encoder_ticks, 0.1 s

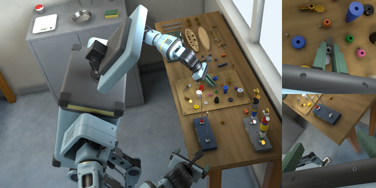R joints 69 87 -41 123 126 -54 -27, 419 -276 1070, 27 75 -60, 83 -50 -26, 110. L joints 90 64 -83 106 58 -45 30, 573 312 888, 58 -22 -79, -37 -93 -1, 12. Torso joints 441. Base. Camera 392 -972 2126, -12 71 -70, 99 1 -15
2829,3039,1579,3446,3482,1437,1741,110,3069,2781,1103,3259,2703,1534,2389,12,441,0,0,2048

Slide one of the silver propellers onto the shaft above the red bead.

2829,3039,1579,3446,3482,1437,1740,110,3094,2786,1120,3287,2724,1494,2390,10,442,0,0,2048
